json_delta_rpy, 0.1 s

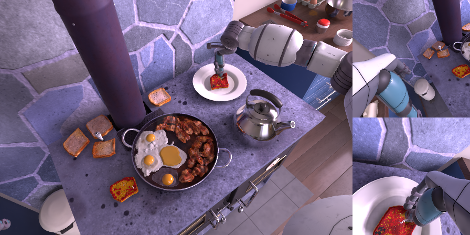R 886 -437 43, -23 14 -96, 83 -49 -27, 0, tips 22 44 153, 35 61 154, 10 61 154. L 515 482 334, 0 0 -100, -100 0 0, 119, tips 21 14 152, 30 -130 154, 6 -130 154. Base. Camera 268 185 839, 52 -28 -80, -56 -82 -7

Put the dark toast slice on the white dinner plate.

{"right": {"position": {"x": 1.0, "y": -0.3, "z": -2.8}, "thumb": {"thumb_x": -0.4, "thumb_y": -3.0, "thumb_z": 1.5}, "index": {"index_x": 0.3, "index_y": 3.2, "index_z": 1.0}, "middle": {"middle_x": 0.3, "middle_y": 2.7, "middle_z": 0.8}}}
